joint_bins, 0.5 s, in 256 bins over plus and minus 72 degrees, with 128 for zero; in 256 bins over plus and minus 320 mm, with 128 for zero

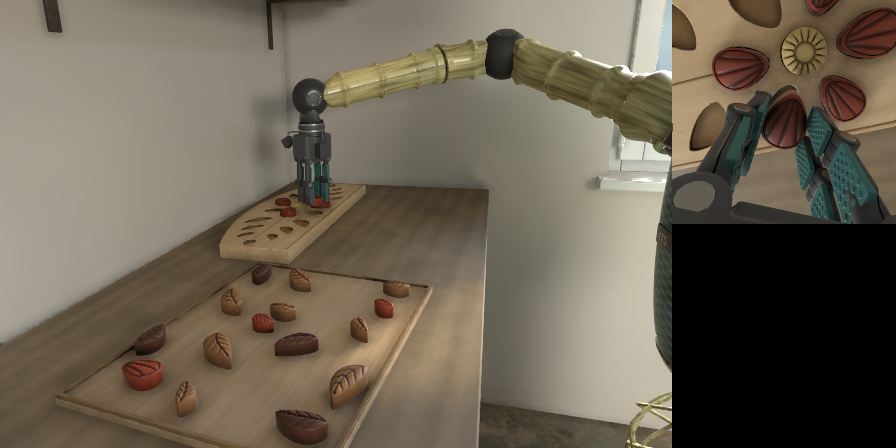R joints 117 49 55 85 109 78 62, 837 -394 75, 0 0 -100, -54 -84 0, 36. Torso joints 478. Base. Camera 465 766 362, 25 -92 -29, -97 -26 -2

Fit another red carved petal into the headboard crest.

126 128 130 128 127 128 129 60 128 128 128 128
